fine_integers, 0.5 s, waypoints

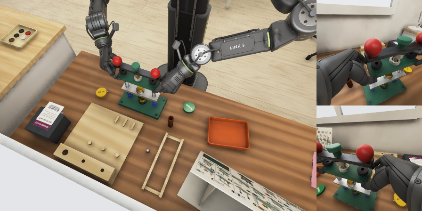R 471 -81 182, 0 68 -73, 100 -1 -1, 22, tips 11 16 104, 12 64 105, 5 37 53, -8 36 47, -18 35 43. L 470 71 180, -1 -66 -75, -100 1 1, 22, tips 11 -16 105, 11 -63 105, 5 -38 53, -9 -35 47, -18 -36 43. Base. Camera 850 268 798, -43 -22 -87, -41 91 -3
47092,-8102,18228,-17867,-17700,-6953,2195,1133,1595,10411,1182,6365,10535,544,3736,5311,-820,3626,4698,-1834,3501,4323,47011,7074,18036,17986,-17991,6621,2228,1147,-1569,10451,1148,-6340,10521,517,-3772,5305,-856,-3544,4710,-1835,-3562,4278,0,0,0

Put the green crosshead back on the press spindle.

47000,-8224,17434,-17865,-17708,-6956,729,1784,5402,8803,1838,2623,8940,546,3742,5309,-833,3559,4659,-1807,3503,4326,46888,7156,17281,17983,-18021,6640,690,1664,-5418,8838,1773,-2626,8922,520,-3775,5297,-887,-3477,4791,-1803,-3564,4262,-4,3,-2
